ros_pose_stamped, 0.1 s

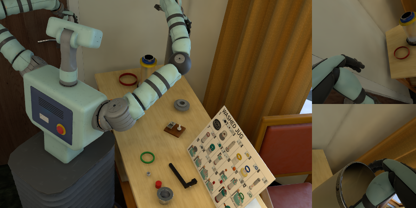R 622 -136 484, -1 -1 -100, 98 -20 0, 81, tips 14 -15 101, 18 95 100, 4 93 104. L 412 380 397, 0 0 -100, -100 0 0, 81, tips 13 8 104, 18 -86 105, 3 -87 105. Base. Camera -632 -819 1290, 64 39 -67, 58 -81 7
right_pose: {position: {x: 0.6221, y: -0.1364, z: 0.4838}, orientation: {x: 0.774, y: 0.633, z: -0.004, w: 0.000}}
right_gripper: {position: 0.0806}
right_thumb: {thumb_x: 0.0140, thumb_y: -0.0150, thumb_z: 0.1011}
right_index: {index_x: 0.0176, index_y: 0.0951, index_z: 0.1001}
right_middle: {middle_x: 0.0036, middle_y: 0.0935, middle_z: 0.1038}
left_pose: {position: {x: 0.4120, y: 0.3796, z: 0.3972}, orientation: {x: -0.705, y: 0.709, z: 0.003, w: 0.000}}
left_gripper: {position: 0.0806}
left_thumb: {thumb_x: 0.0127, thumb_y: 0.0079, thumb_z: 0.1039}
left_index: {index_x: 0.0181, index_y: -0.0862, index_z: 0.1048}
left_middle: {middle_x: 0.0035, middle_y: -0.0869, middle_z: 0.1050}
base: {forward: 0.0000, left: 0.0000, turn_left: 0.000}

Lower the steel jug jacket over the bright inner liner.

right_pose: {position: {x: 0.6213, y: -0.1364, z: 0.4848}, orientation: {x: 0.774, y: 0.633, z: -0.003, w: 0.000}}
right_thumb: {thumb_x: 0.0110, thumb_y: 0.0081, thumb_z: 0.1051}
right_index: {index_x: 0.0153, index_y: 0.0723, index_z: 0.1050}
right_middle: {middle_x: 0.0056, middle_y: 0.0756, middle_z: 0.1057}
left_pose: {position: {x: 0.4114, y: 0.3795, z: 0.3974}, orientation: {x: -0.705, y: 0.709, z: 0.003, w: 0.001}}
left_thumb: {thumb_x: 0.0128, thumb_y: 0.0079, thumb_z: 0.1039}
left_index: {index_x: 0.0181, index_y: -0.0863, index_z: 0.1048}
left_middle: {middle_x: 0.0035, middle_y: -0.0871, middle_z: 0.1050}
base: {forward: 0.0081, left: 0.0072, turn_left: 0.103}
